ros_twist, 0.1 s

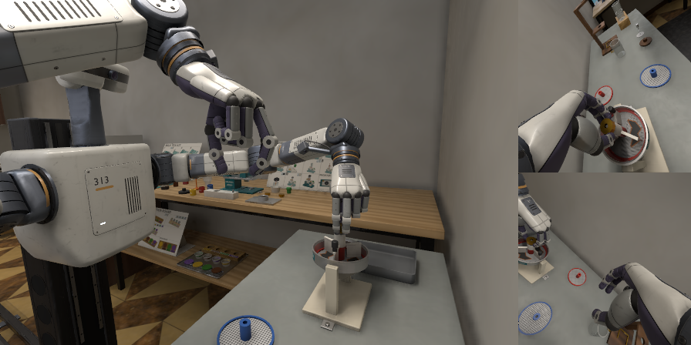R 532 -138 350, 0 0 -100, 100 0 0, 38, tips 15 20 124, 24 73 126, 6 73 125, -9 40 66, -21 39 59. L 654 114 182, 0 1 -100, -13 99 1, 21, tips 15 -28 124, 23 -65 125, 6 -64 125, -9 -40 60, -21 -40 54. Base. Camera 686 -458 393, -36 92 -15, 93 35 -4

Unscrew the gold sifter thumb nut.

right_twist: {linear: {x: 0.000, y: 0.000, z: 0.000}, angular: {x: 0.00, y: 0.00, z: 0.00}}
right_gripper: {position: 0.038}
right_thumb: {thumb_x: 0.000, thumb_y: 0.000, thumb_z: 0.000}
right_index: {index_x: 0.000, index_y: 0.000, index_z: 0.000}
right_middle: {middle_x: 0.000, middle_y: 0.000, middle_z: 0.000}
right_ring: {ring_x: 0.000, ring_y: 0.000, ring_z: 0.000}
right_little: {little_x: 0.000, little_y: 0.000, little_z: 0.000}
left_twist: {linear: {x: -0.001, y: 0.004, z: 0.000}, angular: {x: -0.01, y: 0.04, z: 1.80}}
left_gripper: {position: 0.006}
left_thumb: {thumb_x: 0.000, thumb_y: 0.000, thumb_z: 0.000}
left_index: {index_x: 0.000, index_y: 0.000, index_z: 0.000}
left_middle: {middle_x: 0.000, middle_y: 0.000, middle_z: 0.000}
left_ring: {ring_x: 0.000, ring_y: 0.000, ring_z: 0.000}
left_little: {little_x: 0.000, little_y: 0.000, little_z: 0.000}
cmd_vel: {linear: {x: 0.000, y: 0.000}, angular: {z: 0.00}}
